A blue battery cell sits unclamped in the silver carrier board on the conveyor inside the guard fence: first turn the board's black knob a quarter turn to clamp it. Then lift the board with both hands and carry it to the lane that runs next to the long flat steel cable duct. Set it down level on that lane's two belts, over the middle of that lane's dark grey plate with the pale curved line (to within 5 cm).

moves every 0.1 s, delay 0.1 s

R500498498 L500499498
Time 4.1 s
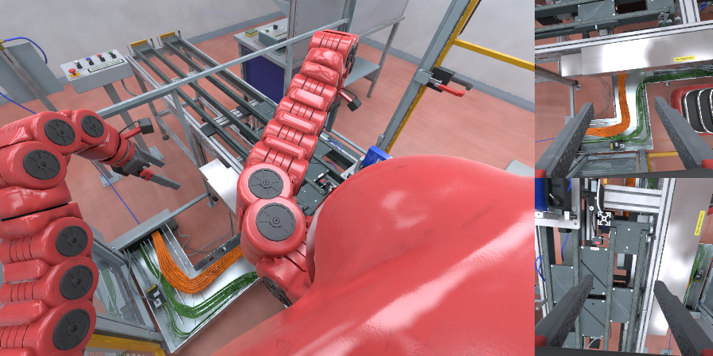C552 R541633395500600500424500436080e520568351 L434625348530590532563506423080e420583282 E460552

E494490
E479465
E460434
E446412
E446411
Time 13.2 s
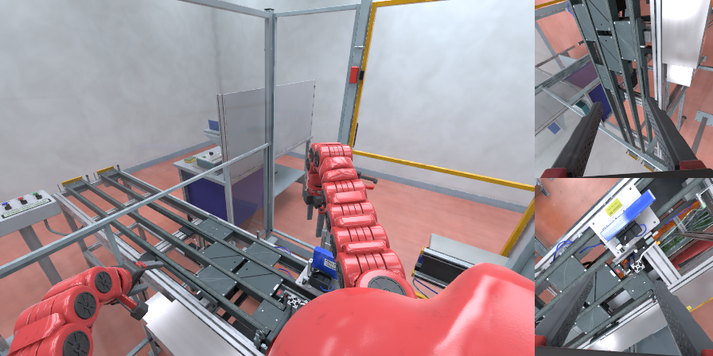C527 R540632413500600503517503402080e542569362 L422634365503568574441561446056e439611275 E445527

L511502508504512519500e520513505
L511502507504512520500
L512501507504512520500
L511501507504511520500
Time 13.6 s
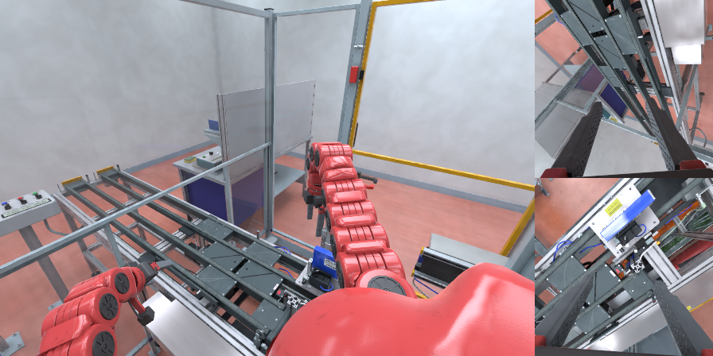C527 R540632413500600503517503402080e542569362 L426636368499565576422547459056e445615276 E445527

R500498498 L511500506504511520500
L512500505503511520500
L512501504503511520500
L513501504502511520500
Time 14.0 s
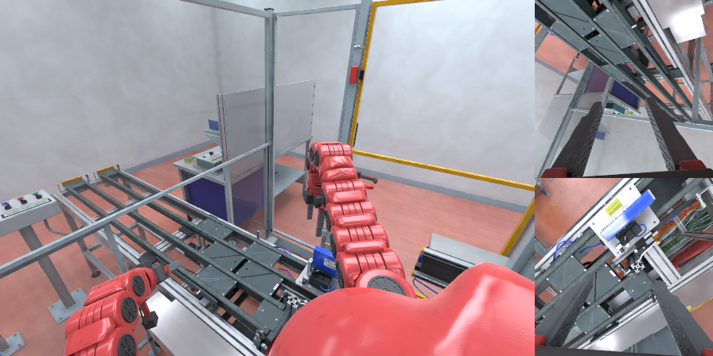C527 R540632413500600503517503402080e542569362 L429636371495561579408528472056e452618277 E445527

L512501503502510519500
L510499502502509518500
L509499501502508516500
L507498501502506513500
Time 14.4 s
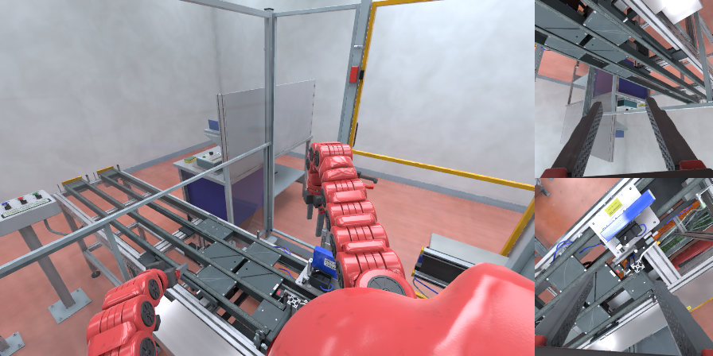C527 R540632413500600503517503402080e542569362 L433637372491558581402508484056e458620276 E445527

L505498500501504509500
hold
hold
hold
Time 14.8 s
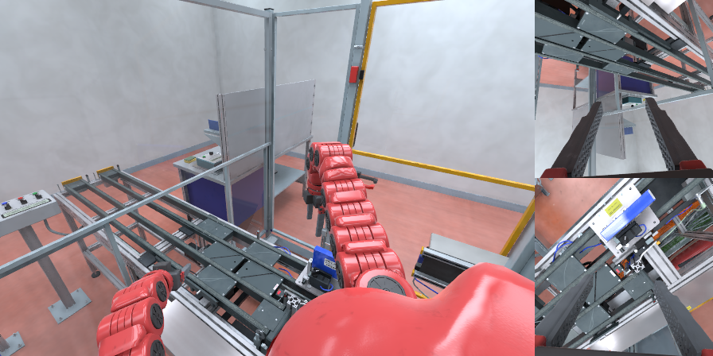C527 R540632413500600503517503402080e542569362 L434637373490556582401500488056e460621276 E445527

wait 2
L501498497
L501497497
L501497497
hold
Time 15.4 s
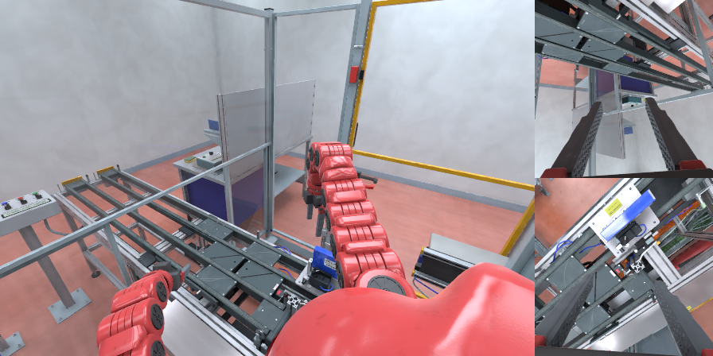C527 R540632413500600503517503402080e542569362 L434636372490556582401500488056e460621276 E445527

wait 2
R500500498 L500500498
R501503498e499503501 L500503498e498503501
R501509498e499509501 L500509498e498509501
R501515498e499515501 L500515498e498516501
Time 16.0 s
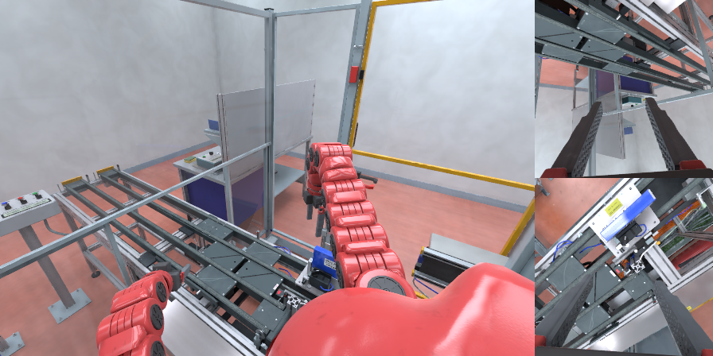C527 R540632413500600503517503402080e542569362 L434637372490556582401500488056e460621276 E445527

R500521498e498522501 L501521499e498523501
R500527498e498527501 L500527499e498528501
R500532498e499532501 L500532498e498532500
R500534498e499533501 L500533498e499533499
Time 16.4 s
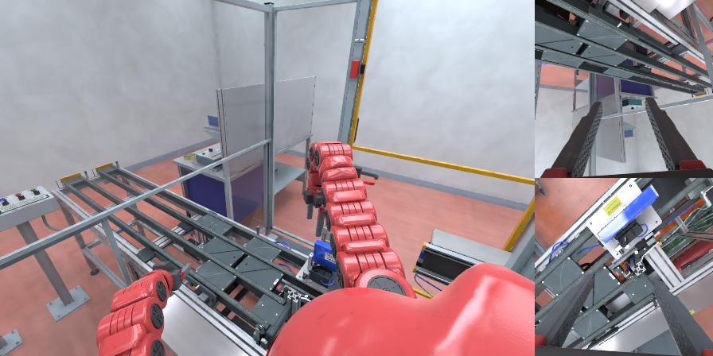C527 R540633413500600503517503402080e542569362 L434637372490556582401500488056e460621276 E445527

R500532498e499532501 L501532498e499532500
R500529498e499529501 L501529498e498530501
R500528498e499528501 L500528498e498530501
R500527498e499528501 L500527498e498529501
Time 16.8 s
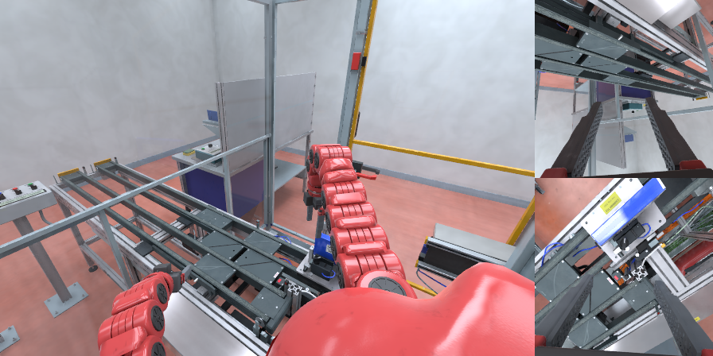C527 R540634413500600503517503402080e542570362 L434638372490556582401500488056e460622276 E445527

R500527498e499527501 L500527499e498529501
R500526498e499527501 L501526499e498528501
R500527498e499527501 L500527499e498529501
R501526498e499527501 L501526498e498528500
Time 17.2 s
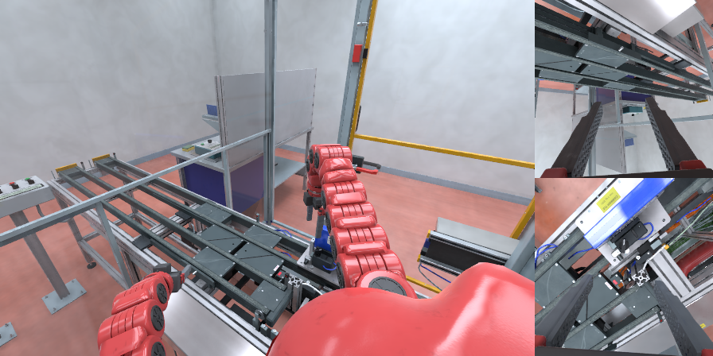C527 R540634413500600503517503402080e542570362 L434638372490556582401500488056e460622276 E445527

R501527498e499526502 L501526498e498528500
R501526498e499526502 L501525498e498527500
R500526498e498526501 L500526498e498528501
R500526499e498527501 L500527499e498529501
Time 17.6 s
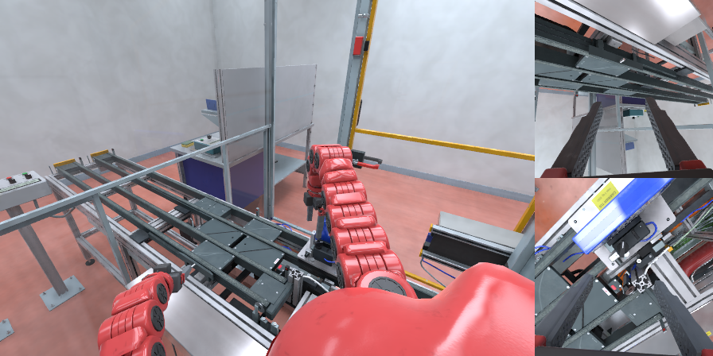C527 R540634413500600503517503402080e542570362 L434638372490556582401500488056e460621276 E445527

R500525499e498526501 L500526499e498528501
R500522498e498523501 L500522499e498526502
R500516498e498518502 L500515498e498519502
R500509498e498510501 L500508498e499511501
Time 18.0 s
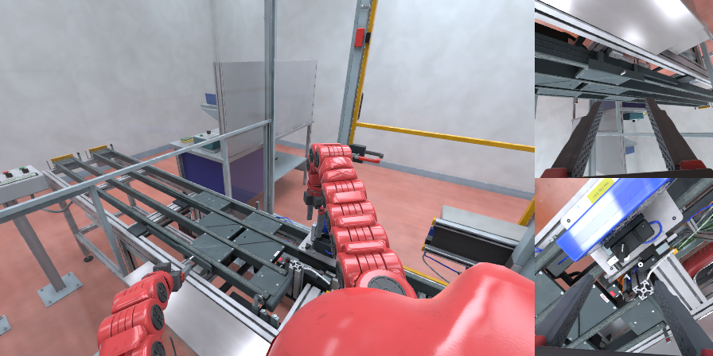C527 R540632413500600503517503402080e542569362 L434637372490556582401500488056e460621276 E445527

Le499505501
hold
hold
hold
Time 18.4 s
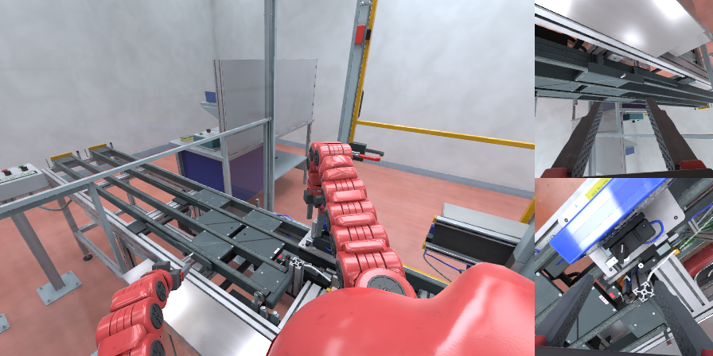C527 R540632413500600503517503402080e542569362 L434636372490556582401500488056e460621276 E445527

R502500500500500500460
R505501501501500500460
R508503502501500500460
R511505503501500500460
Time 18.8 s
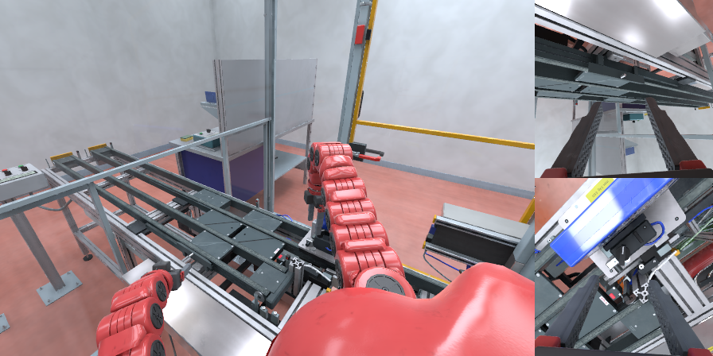C527 R541633414500600504517504402050e543569362 L434636372490556582401500488056e460621276 E445527

R513508503500500499472
R513510503
R511511503
R510510504
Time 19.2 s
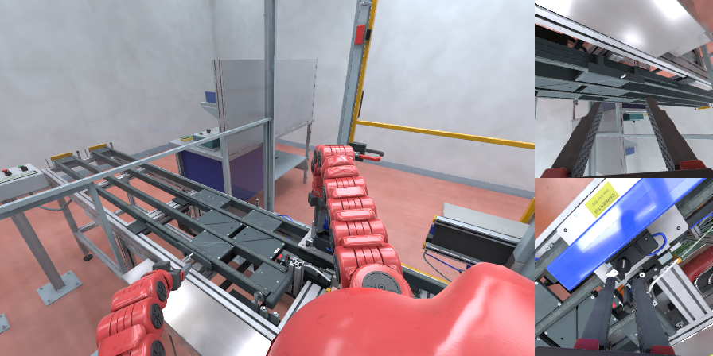C527 R545636416501600503517503402022e543568364 L434636372490556582401500488056e460621276 E445527

R507510501
R505509500
R503507499
R501504499
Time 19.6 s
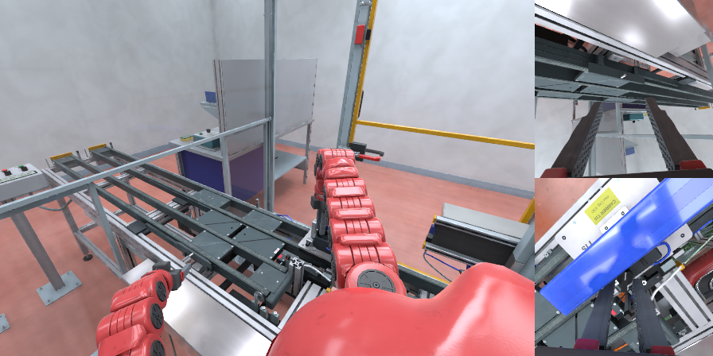C527 R547640417501600503517503402022e543570365 L434636372490556582401500488056e460621276 E445527

hold
hold
hold
R501498498500500500478
hold
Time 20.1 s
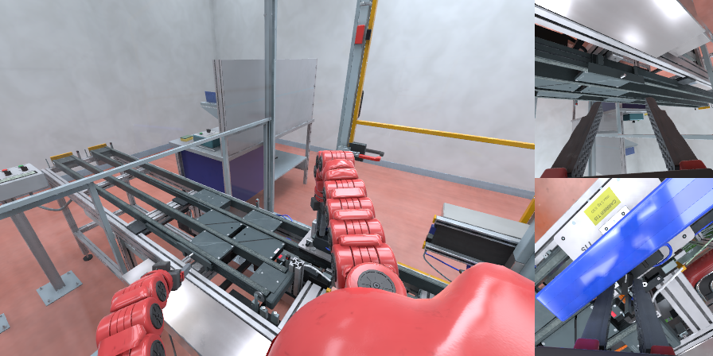C527 R547641417501600503517503402022e544570365 L434636372490556582401500488056e460621276 E445527

R500499498
hold
hold
hold
R500499499501508501500
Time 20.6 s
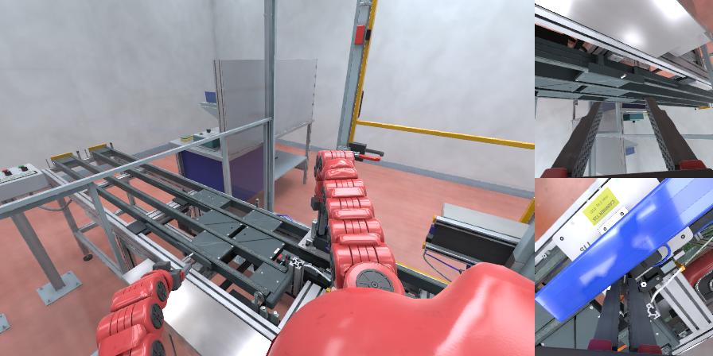C527 R547641417501600503517503402008e543570365 L434636373490556582401500488056e460621276 E445527

R500499499501521501500
R500499499501536502500
R500499499501545502500e499496501
R499499499501550502500e499498500
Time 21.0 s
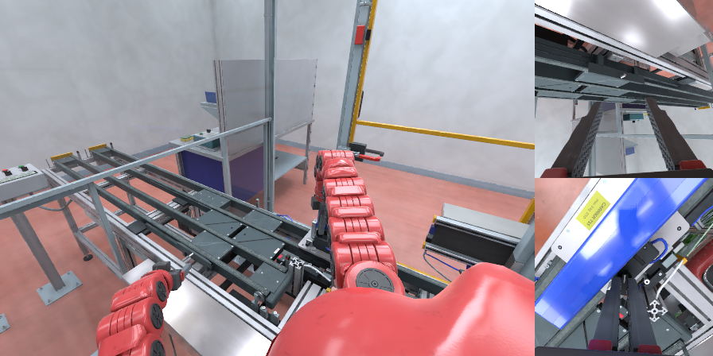C527 R547641417501600503491503400008e543568365 L434636373490556582401500488056e460621277 E445527

R499499499501551502500
R500499499501551502500e500502500
R499499499501551502500e500501499
R499498499501551502500e501504499
